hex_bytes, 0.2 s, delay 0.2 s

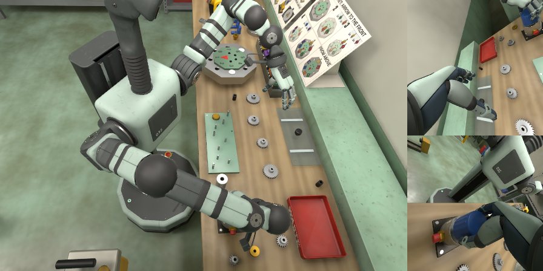R 119 744 220, 0 100 0, -61 0 79, 52, tips 12 6 104, 18 71 105, 4 72 105, -11 65 102. L 268 602 568, -1 100 -1, -61 1 79, 81, tips 13 10 103, 18 -89 104, 3 -89 105, -11 -90 102. Base. Camera 845, 3 83 56, 100 -4 0

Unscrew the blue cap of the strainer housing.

8057FE7FD7FE7FD6BD5288057EA8007FE8108007FF80D8007FE80E8017FC803800800800800000800800800800800800800800800800800800800800800
